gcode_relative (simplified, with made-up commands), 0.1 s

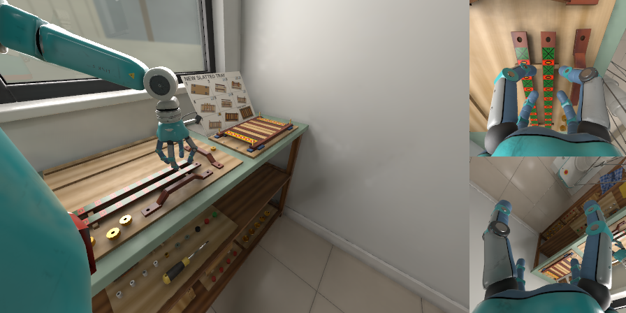R 444 -61 394, 0 0 -100, 0 100 0, 126, tips 0 -73 123, 72 0 123, 0 72 123, -72 0 123. L 328 456 69, -1 0 -100, 71 -70 -1, 50, tips 0 32 123, 32 0 124, 0 -32 123, -32 0 124. Base. Head 42 32. Camera 143 60 331, 63 57 -53, 67 -74 0

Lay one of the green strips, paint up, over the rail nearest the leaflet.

T2 G91 G1 X0.0 Y-0.2 Z-1.7 A0.0 B0.0 C0.0 S50.4
